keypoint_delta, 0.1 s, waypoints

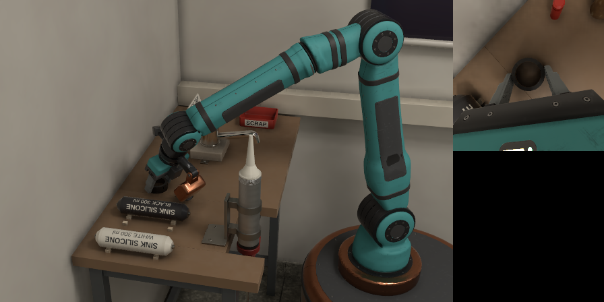R -191 873 1400, -34 89 32, 68 0 73, 60. Camera 891, 0 48 88, 100 0 0

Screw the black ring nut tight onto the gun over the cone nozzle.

R499499502505501502499502495
